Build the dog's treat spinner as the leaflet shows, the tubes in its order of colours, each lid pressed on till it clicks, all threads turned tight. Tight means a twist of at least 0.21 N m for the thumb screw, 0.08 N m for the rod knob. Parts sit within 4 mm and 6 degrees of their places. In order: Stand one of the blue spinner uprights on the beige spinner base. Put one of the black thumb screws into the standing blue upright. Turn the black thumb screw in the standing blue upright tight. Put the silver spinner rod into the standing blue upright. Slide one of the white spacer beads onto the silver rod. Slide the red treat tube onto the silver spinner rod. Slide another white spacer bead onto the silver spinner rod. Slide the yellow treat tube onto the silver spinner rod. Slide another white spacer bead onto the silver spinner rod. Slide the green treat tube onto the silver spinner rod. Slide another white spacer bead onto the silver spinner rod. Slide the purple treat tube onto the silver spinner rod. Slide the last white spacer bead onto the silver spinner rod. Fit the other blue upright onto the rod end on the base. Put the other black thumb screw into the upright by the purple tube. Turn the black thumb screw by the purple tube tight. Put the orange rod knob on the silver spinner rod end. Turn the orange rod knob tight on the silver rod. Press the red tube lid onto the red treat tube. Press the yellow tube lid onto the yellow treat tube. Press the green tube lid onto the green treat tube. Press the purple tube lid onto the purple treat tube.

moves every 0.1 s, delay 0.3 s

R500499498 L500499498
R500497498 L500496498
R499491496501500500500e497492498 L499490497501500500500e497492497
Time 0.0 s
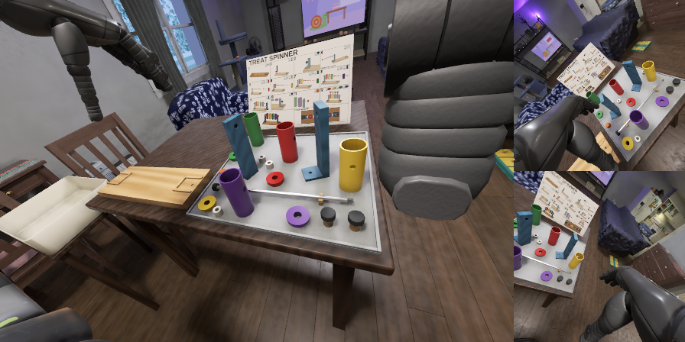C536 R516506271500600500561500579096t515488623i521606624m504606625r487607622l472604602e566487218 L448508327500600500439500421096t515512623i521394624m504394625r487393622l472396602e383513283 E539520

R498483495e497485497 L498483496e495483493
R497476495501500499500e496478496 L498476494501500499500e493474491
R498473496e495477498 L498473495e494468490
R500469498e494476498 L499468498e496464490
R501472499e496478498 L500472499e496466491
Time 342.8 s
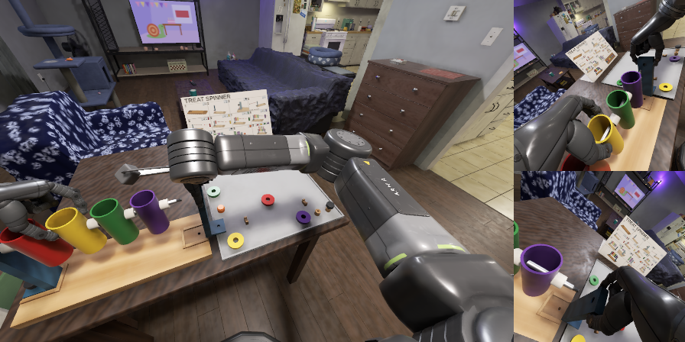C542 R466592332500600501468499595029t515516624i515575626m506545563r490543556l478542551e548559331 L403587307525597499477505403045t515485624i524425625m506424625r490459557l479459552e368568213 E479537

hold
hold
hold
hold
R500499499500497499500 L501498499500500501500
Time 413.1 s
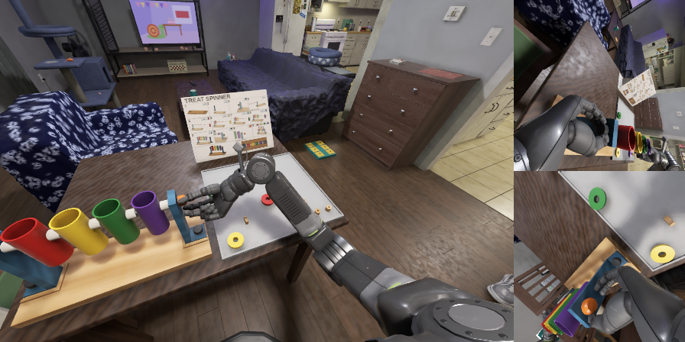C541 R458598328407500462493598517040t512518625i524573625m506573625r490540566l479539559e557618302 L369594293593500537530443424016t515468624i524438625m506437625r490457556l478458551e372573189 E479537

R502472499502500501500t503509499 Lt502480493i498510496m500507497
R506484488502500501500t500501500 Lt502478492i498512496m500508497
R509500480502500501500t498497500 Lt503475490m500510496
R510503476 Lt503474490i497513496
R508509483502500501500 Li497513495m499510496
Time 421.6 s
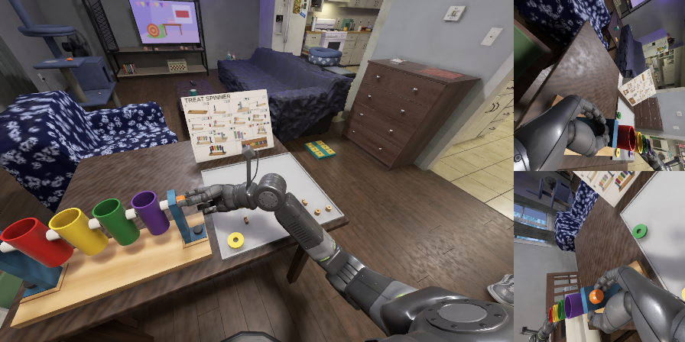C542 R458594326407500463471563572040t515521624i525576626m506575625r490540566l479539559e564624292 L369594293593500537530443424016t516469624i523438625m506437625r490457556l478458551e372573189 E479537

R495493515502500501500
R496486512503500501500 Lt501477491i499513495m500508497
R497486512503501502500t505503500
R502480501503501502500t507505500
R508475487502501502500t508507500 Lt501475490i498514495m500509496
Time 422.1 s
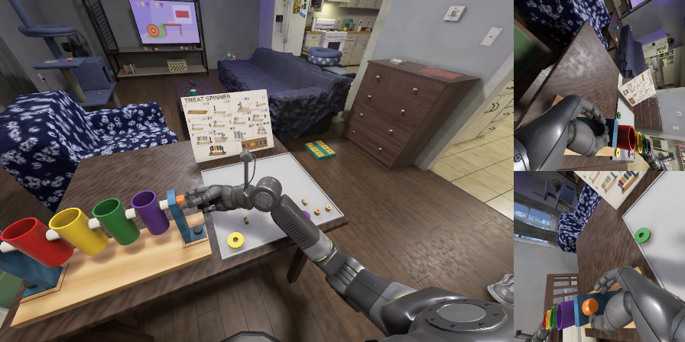C541 R456597331407500462470559575041t510517624i524573626m506573625r490540566l479539559e564624291 L369594293593500537530443424016t516468624i523438625m506437625r490457556l478458551e372573189 E479537

R509488481503500501500t503504500 Lt501474490
R507507484503500501500t499500500
R506518486503499501500 Lt500481494i498510497m500506498
R505521487502499501500m499493499 Lt500480493i498511496
R500519501502499501500m499495499 Lt501476491i497512495m500508497
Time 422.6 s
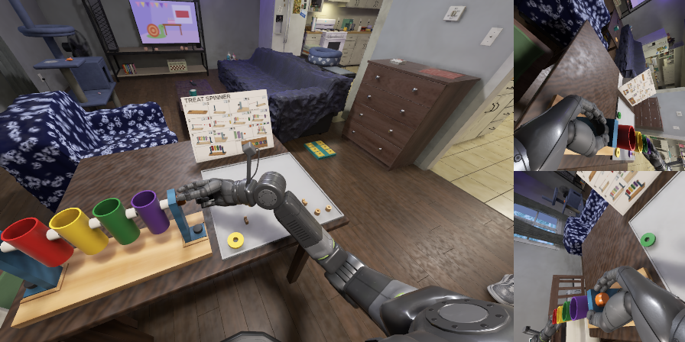C542 R457590328407500463469554578039t517522625i524573626m507578626r490540566l479539559e564623293 L369594293593500537530443424016t516468624i524438625m506437625r490457556l478458551e372573189 E479537

R494518516502500501500i498494499 Lt501474490i497514495m500509497
R493510519m500501500 Lt502474490
hold
R500500501
Ri500501500
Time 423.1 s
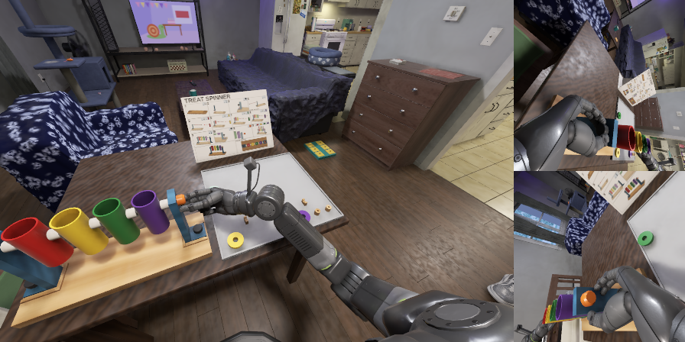C541 R457599329407500463468550580037t515520625i524573625m506572625r490540566l479539559e567626287 L369594293593500537530443424016t515468624i523438625m507437625r490457556l478458551e371573189 E479537

hold
hold
R501495499500499500500
R502490498
R503486498
R502487498
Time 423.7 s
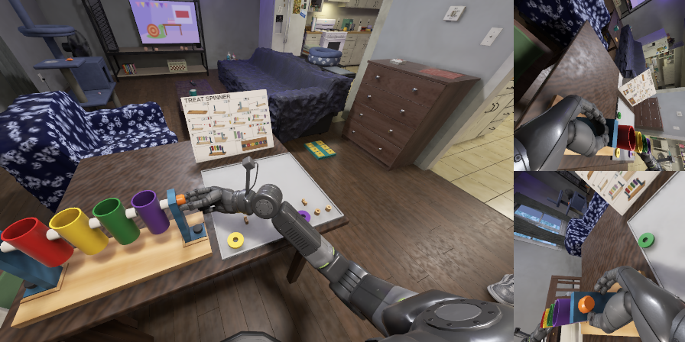C542 R456600330407500463468550580039t515520625i524573625m506573625r490540566l479539559e566626288 L369594293593500537530443424016t515469624i523438625m507437625r490457556l478458551e372573189 E479537

R502490499
hold
hold
hold
Rt500503500i500498500m500497500
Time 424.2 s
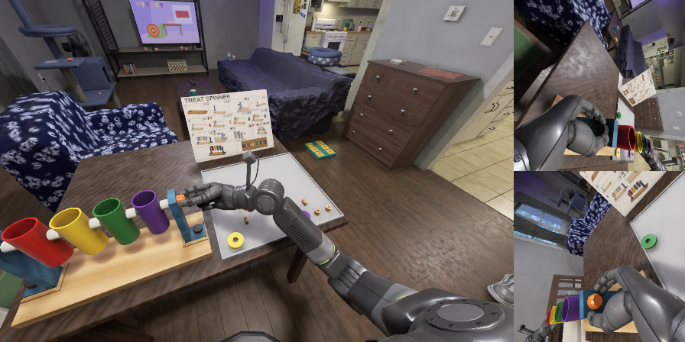C542 R457595329407500462467550580038t515520625i524573625m506573625r490540566l479539559e565625290 L369594293593500537530443424016t515469624i523438625m507437625r490457556l478458551e372573189 E479537

Rt500509500i500492500m500492500
Rt500512500i500489500m500488500
Rt500502500i500497500m500499500
Rt501505499i500499500m500499499r500500499l500500499
Rt501513496i499497499m500496498r500500497l501500498
Rt502520494i499492498m500491497l501500497
Rr500500497
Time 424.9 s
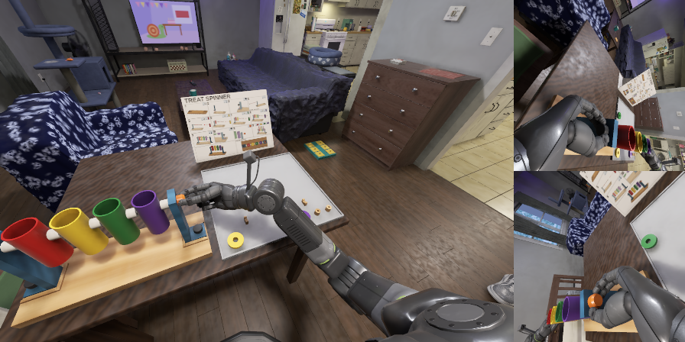C542 R457595329407500462467550580023t515527625i524565625m506565626r490540566l479539559e565625290 L369594293593500537530443424016t515468624i523438625m507437625r490457556l478458551e371573189 E479537

R501500501499500500500t502519494i499491497m499491497r500500497l501500497
R501500501494500497500r500500497
R501499501488500495500r500500497l500501498
R501499501484500493500i499492498r500500497l500500498
R501500501483500493500
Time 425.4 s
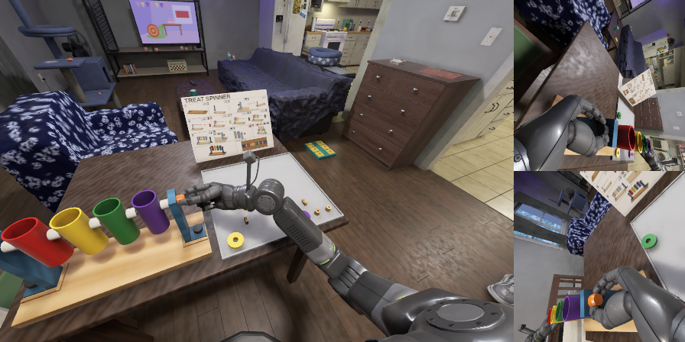C541 R457595329408500462467550580020t515530624i524565625m506564625r490540562l479539556e565625290 L369594293593500537530443424016t515468624i523438625m507437625r490457556l478458551e372573189 E479537

R501500501483500493500r500501498l500501498
R501500501484500493500
R501500501484500493500t505520494
R501500500484500493500t506520494r499501499l500501499
Lt499474490i499514495m499509496
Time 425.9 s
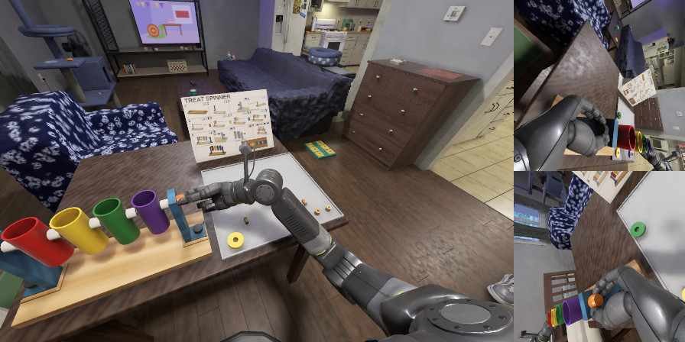C541 R457594329408500462473571565019t513529624i524564625m506564625r491540558l479540553e562622295 L369594293593500537530443424016t517468624i523438625m507437625r490457556l478458551e372573189 E479537

R501500500496499498500
Rt507520494i498494498r500501499
hold
hold
R501500500492500497500
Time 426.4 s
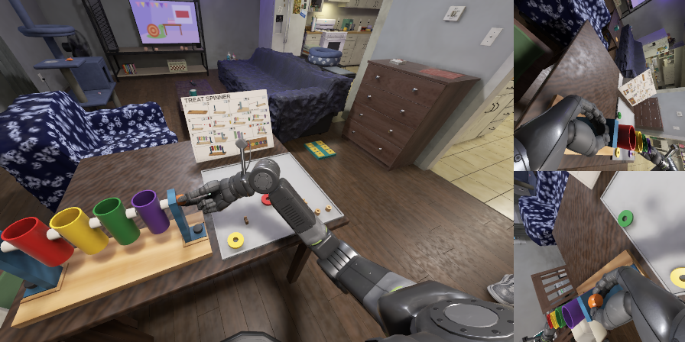C541 R457594329408500462480584550019t513529624i524563625m506564625r490542557l478541551e559620299 L369594293593500537530442424015t517468624i523438625m506438625r490457556l478458551e372573189 E479537

R501500500486500494500 Lt497474490
R501500500488500495500
hold
hold
R501500500493500497500t508520493r500501500
